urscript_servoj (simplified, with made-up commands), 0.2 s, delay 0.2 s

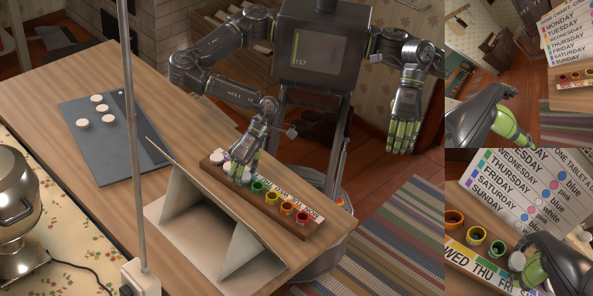R joints 82 33 -95 113 46 -97 109, 474 -134 52, 0 0 -100, 88 -48 0, 53, tips 15 13 124, 23 80 125, 6 82 125, -10 41 59, -22 40 53. L joints 93 61 -59 120 77 -98 54, 436 246 285, 0 0 -100, -100 0 0, 96, tips 15 12 123, 21 -106 124, 4 -106 125, -13 -107 122, -28 -104 102. Torso joints 338. Base. Camera 1689 77 1262, -72 -17 -67, -26 96 4
right: servoj([1.4388, 0.5804, -1.6526, 1.9786, 0.8043, -1.6974, 1.9029])
right: rq_move(116)
right: set_thumb([0.015, 0.013, 0.124])
right: set_index([0.023, 0.080, 0.125])
right: set_middle([0.006, 0.082, 0.125])
right: set_ring([-0.010, 0.041, 0.059])
right: set_little([-0.022, 0.040, 0.053])
left: servoj([1.6205, 1.0646, -1.0298, 2.0908, 1.3374, -1.7122, 0.9355])
left: rq_move(0)
left: set_thumb([0.015, 0.012, 0.123])
left: set_index([0.021, -0.106, 0.124])
left: set_middle([0.004, -0.106, 0.125])
left: set_ring([-0.013, -0.107, 0.122])
left: set_little([-0.028, -0.104, 0.102])
set_torso([0.338])
set_base([0.000, 0.000, 0.0000])

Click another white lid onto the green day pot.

right: servoj([1.4601, 0.5877, -1.6307, 1.9901, 0.8343, -1.7204, 1.8913])
right: rq_move(118)
right: set_thumb([0.015, 0.014, 0.124])
right: set_middle([0.006, 0.080, 0.125])
right: set_ring([-0.010, 0.040, 0.065])
right: set_little([-0.021, 0.039, 0.059])
set_base([0.000, 0.000, -0.0001])
